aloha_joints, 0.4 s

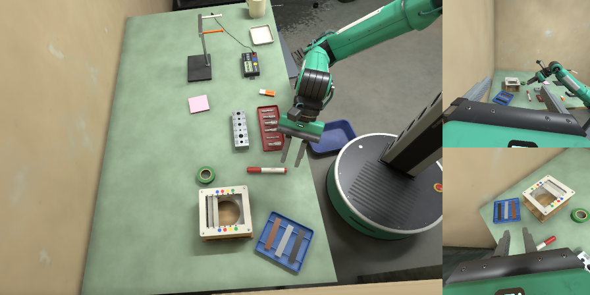R joints 8 42 4 121 -132 80 7, 573 -380 184, 65 20 -73, 24 -97 -5, 28. L joints 19 0 -16 137 -134 73 -17, 485 -9 380, 52 -85 -7, -86 -52 -6, 110. Torso joints 702. Camera 903 -284 865, -32 -36 -88, -62 78 -9
[0.324, -0.006, -0.281, 2.398, -2.340, 1.277, -0.301, 1.00, 0.142, 0.727, 0.073, 2.107, -2.304, 1.396, 0.121, 0.25, 0.702]

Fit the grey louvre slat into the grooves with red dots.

[0.325, -0.006, -0.281, 2.399, -2.339, 1.278, -0.300, 1.00, 0.479, 0.599, -0.274, 1.835, -2.456, 1.628, 0.234, 0.25, 0.702]
